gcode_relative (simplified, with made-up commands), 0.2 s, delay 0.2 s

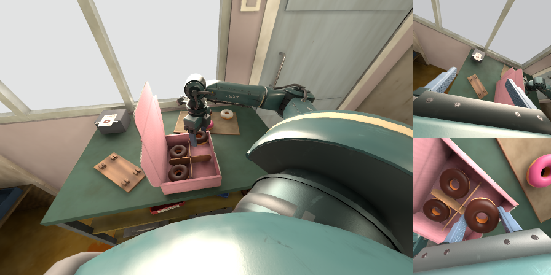R 401 -311 93, -1 -1 -100, 33 -94 0, 68. L 453 139 450, 70 -45 -55, -44 -88 16, 110. Base. Head -44 44. Camera 89 -57 478, 52 -50 -69, -69 -73 0

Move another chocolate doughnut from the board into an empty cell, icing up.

T1 G91 G1 X-2.3 Y1.2 Z-22.9 A0.0 B0.0 C0.0 S65.8
